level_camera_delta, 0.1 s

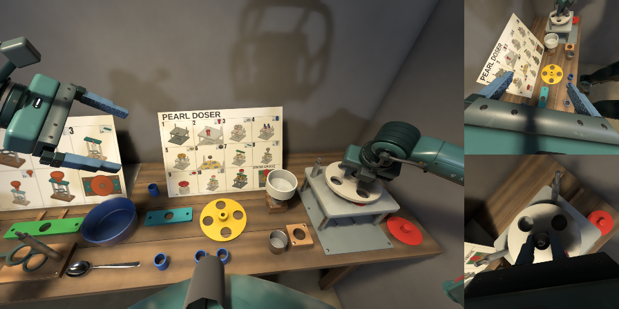R 359 413 370, 22 90 39, 87 0 -49, 29. L -210 207 275, 66 67 34, 15 32 -93, 110. Base. Camera 578, 0 67 74, 100 0 0

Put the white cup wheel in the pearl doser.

R500514499500500500489 L500500500
